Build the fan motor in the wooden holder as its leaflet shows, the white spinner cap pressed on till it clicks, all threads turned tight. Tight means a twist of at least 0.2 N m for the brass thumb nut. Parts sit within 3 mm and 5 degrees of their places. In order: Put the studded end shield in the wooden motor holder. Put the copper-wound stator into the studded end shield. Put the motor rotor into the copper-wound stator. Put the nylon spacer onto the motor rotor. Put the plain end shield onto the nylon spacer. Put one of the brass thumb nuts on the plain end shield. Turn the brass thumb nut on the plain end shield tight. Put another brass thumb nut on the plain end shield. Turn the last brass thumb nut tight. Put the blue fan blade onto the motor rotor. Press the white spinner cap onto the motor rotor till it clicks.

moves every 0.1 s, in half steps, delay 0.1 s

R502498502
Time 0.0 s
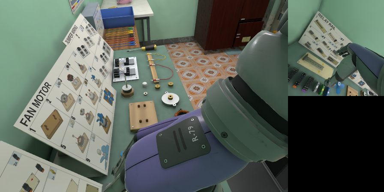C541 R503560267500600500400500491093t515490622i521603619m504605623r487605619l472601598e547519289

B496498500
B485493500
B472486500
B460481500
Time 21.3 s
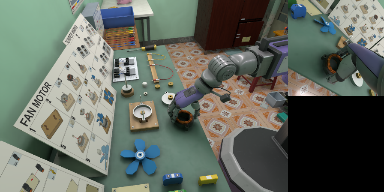C541 R530628364500600500401500490071t515504622i521590622m504590623r488585620l472586605e582578376

hold
R502482502
R502460502
R500430502
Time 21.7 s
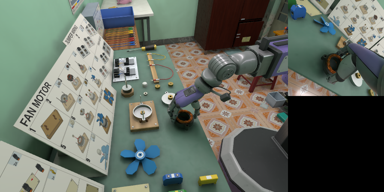C541 R530627364500600500401500490071t515504623i521590622m504590623r488584620l472584606e582577376

R494406502
R472402507
R446414515
R418440522
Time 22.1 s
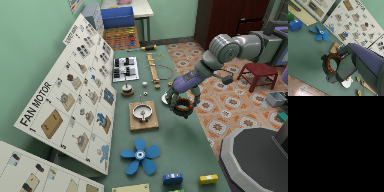C541 R527610365500600500401500490071t515504623i521590622m504590623r488584620l472584606e580565376

R404464524
R396484526
R398490526
R402498526
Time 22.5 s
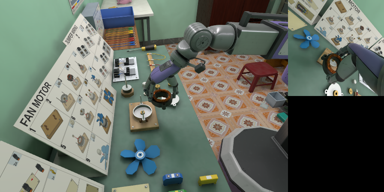C541 R507604369501600500401501490071t515504623i521590622m504590623r488584620l472584606e561557379

R412504524
R440514517
R470520511
R494514502
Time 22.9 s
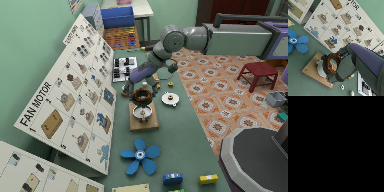C541 R491606373501600500401501490071t515504623i521590622m504590623r487584620l472584606e543558383

Rt501532495i499477500r500499500
hold
R502494502
hold
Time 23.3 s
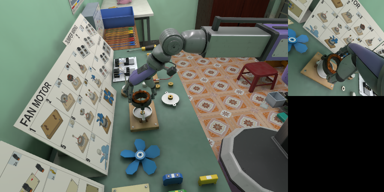C541 R491608373500600500401500490071t515504623i522590623m504590623r487584620l472584606e543561383

R500496502
Rr501496500
R500498502
R502498502
R502500502
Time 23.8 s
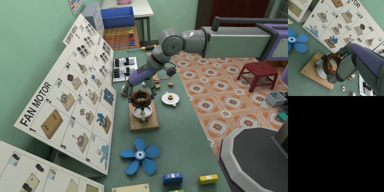C541 R490608373500600500401500490071t515504623i522590623m504590623r488583620l472584606e543561383

R502502502
R502504502
R502506502
R502506502
